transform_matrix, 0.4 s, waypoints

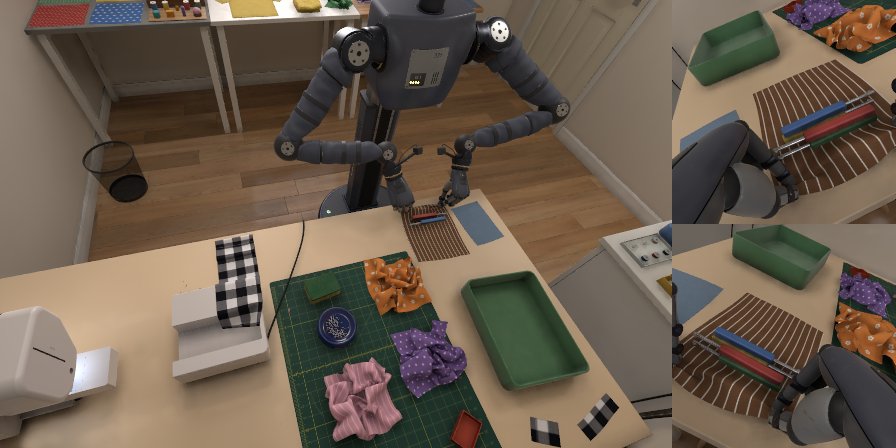R 346 -61 782, -1 31 -95, 100 2 0, 0, tips 15 37 125, 17 50 125, 7 45 63, -10 43 56, -22 42 51. L 348 84 766, -1 -31 -95, -100 3 0, 0, tips 14 -38 125, 17 -51 125, 7 -45 63, -10 -43 56, -22 -42 51. Base. Camera 954 -574 1677, -54 23 -81, 28 96 8
right matrix: -0.022 1.000 -0.006 0.346 0.951 0.023 0.307 -0.061 0.307 0.001 -0.952 0.782; gripper: 0.000; thumb: 0.015 0.037 0.125; index: 0.017 0.050 0.125; middle: 0.007 0.045 0.063; ring: -0.010 0.043 0.056; little: -0.022 0.042 0.051
left matrix: -0.027 -1.000 -0.008 0.348 -0.951 0.028 -0.308 0.084 0.308 0.000 -0.951 0.766; gripper: 0.000; thumb: 0.014 -0.038 0.125; index: 0.017 -0.051 0.125; middle: 0.007 -0.045 0.063; ring: -0.010 -0.043 0.056; little: -0.022 -0.042 0.051
base: 0.000 0.000 0.000

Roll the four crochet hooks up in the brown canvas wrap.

right thumb: 0.017 0.054 0.119; index: 0.020 0.035 0.119; little: -0.021 0.042 0.051
left matrix: -0.027 -1.000 -0.007 0.350 -0.951 0.028 -0.308 0.084 0.308 -0.001 -0.951 0.779; thumb: 0.015 -0.046 0.122; index: 0.018 -0.045 0.123; middle: 0.007 -0.044 0.065; ring: -0.010 -0.042 0.058; little: -0.022 -0.042 0.052
